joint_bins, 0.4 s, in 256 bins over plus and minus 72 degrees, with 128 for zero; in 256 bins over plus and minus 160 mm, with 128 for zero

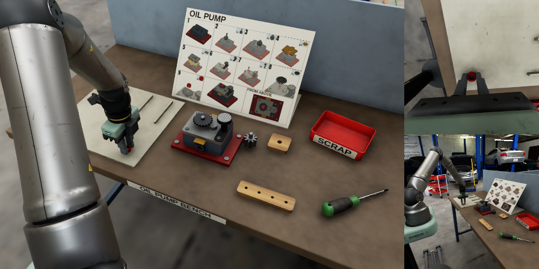R joints -46 43 -16 106 20 34 107, 463 278 29, 0 0 -100, 100 0 0, 21. Torso joints 586. Camera -47 -217 741, 64 31 -70, 43 -90 -1

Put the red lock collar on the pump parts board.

128 129 129 128 129 127 127 0 128
